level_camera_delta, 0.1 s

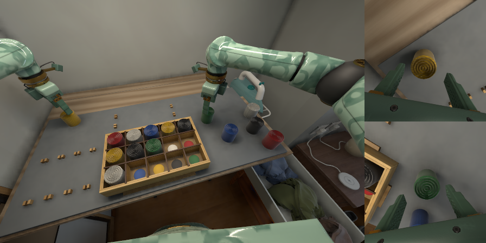R 112 383 414, 0 100 -1, 49 1 87, 72. L -493 387 402, 0 100 -1, 87 0 -50, 72. Base. Camera 492, 0 76 65, 100 0 0

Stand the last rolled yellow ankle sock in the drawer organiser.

R500500500500500500500 L500500501500499500500 B500500500
